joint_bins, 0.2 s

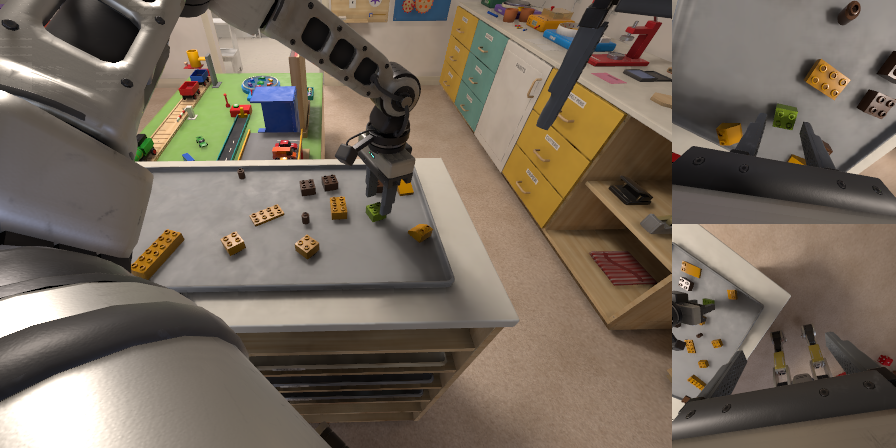R joints 125 10 -95 80 -56 97 -109, 403 8 317, 0 0 -100, 0 -100 0, 110. L joints -60 145 33 90 -60 55 6, 487 269 51, 0 0 -100, 45 90 0, 47. Torso joints 355. Base. Head 40 46. Camera 102 52 429, 53 45 -72, 64 -76 0

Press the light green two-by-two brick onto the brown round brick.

128 128 128 128 128 128 128 255 127 129 128 128 128 127 128 110 128 128 128 128 128 128
